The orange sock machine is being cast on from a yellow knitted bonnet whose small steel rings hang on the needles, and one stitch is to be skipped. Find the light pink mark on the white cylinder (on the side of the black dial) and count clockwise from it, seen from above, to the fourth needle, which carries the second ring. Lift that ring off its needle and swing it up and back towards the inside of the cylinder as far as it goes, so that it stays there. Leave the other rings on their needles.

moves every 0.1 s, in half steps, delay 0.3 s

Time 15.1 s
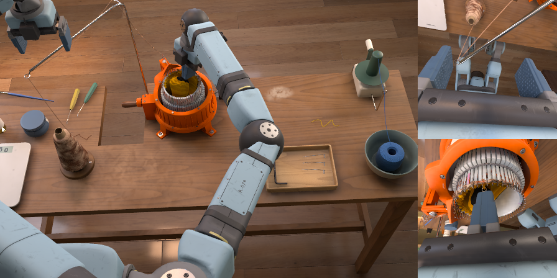C557 R468772489482597485568501426000e516733405 L395698453500600500600500502094e311667400

hold
R500496500
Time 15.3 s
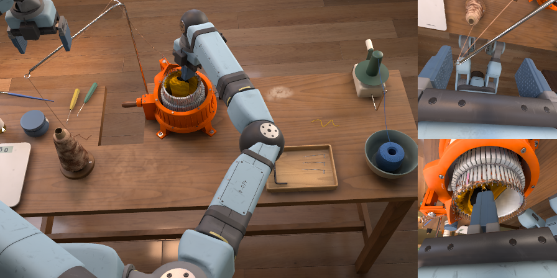C557 R468772489482597485568501426000e516733405 L395698453500600500600500502094e311667400

R500484500502500498530
R498466500508500490500
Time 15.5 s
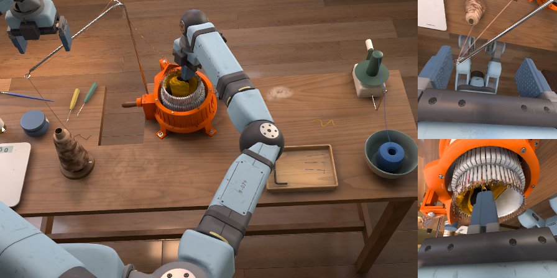C557 R468772489482597485568501426000e516733405 L395698453500600500600500502094e311667400

R500452500513500483540
R505444503517500481540e516462499
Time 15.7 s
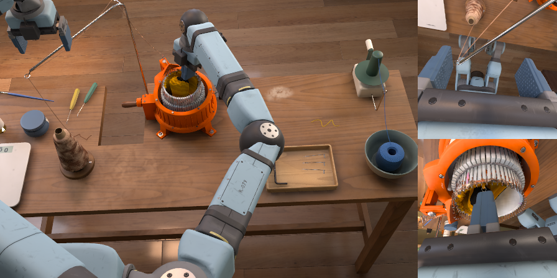C557 R468770489484598486568500426014e517733405 L395699453500600500600500502094e311668400

R510444508519500480540
R515452514517500481529
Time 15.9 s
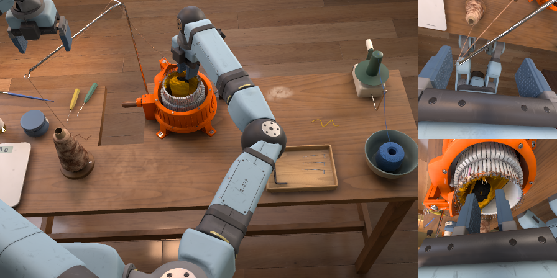C557 R468764489491599492568500426054e518730405 L395698453500600500600500502094e311667400

R515462514515500483500
R510478508510500488500
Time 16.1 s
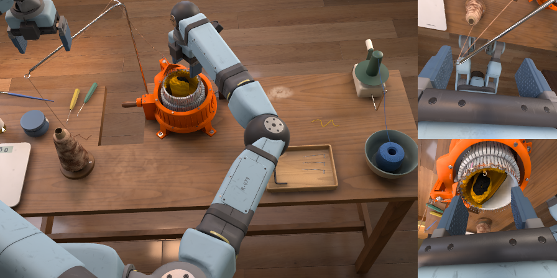C557 R470758491499600500568501426093e520725405 L395698453500600500600500502094e311667400

hold
hold
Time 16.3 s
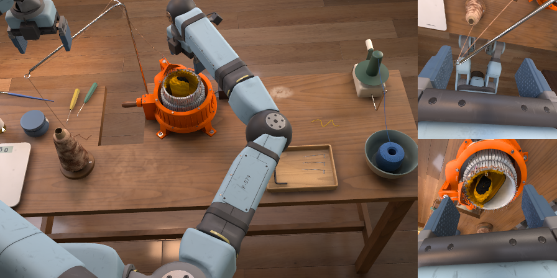C557 R471754492505600505568500426094e520722405 L395699453500600500600500502094e311667400

hold
hold
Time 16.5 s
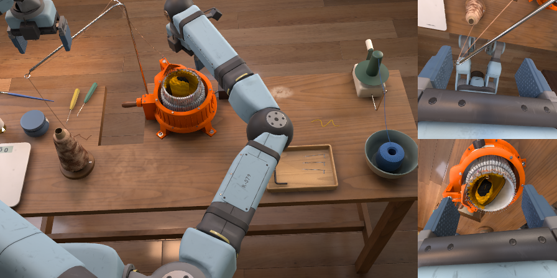C557 R472754492506600506568500426094e521722405 L395698453500600500600500502094e311667400

hold
hold
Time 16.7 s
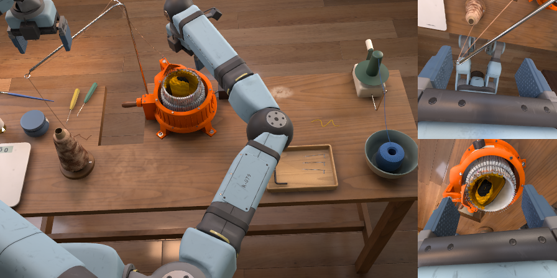C557 R472754492506600505568500426094e520722405 L395699453500600500600500502094e311667400

hold
hold
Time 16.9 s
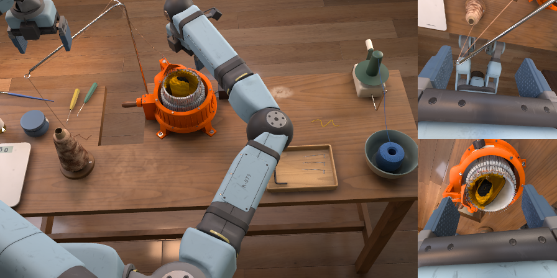C557 R471754492506600505568500426094e520722405 L395698453500600500600500502094e311667400

hold
hold
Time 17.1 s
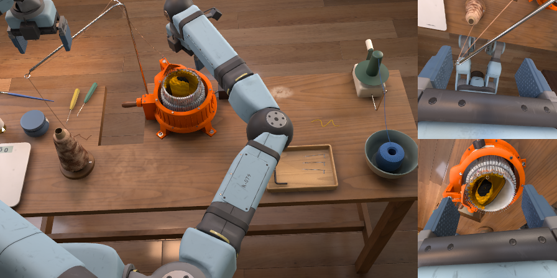C557 R472754492506600505568500426094e520722405 L395699453500600500600500502094e311667400

hold
hold
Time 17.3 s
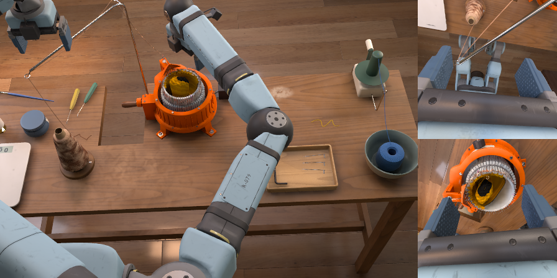C557 R471754492506600505568500426094e520722405 L395699453500600500600500502094e311667400

done
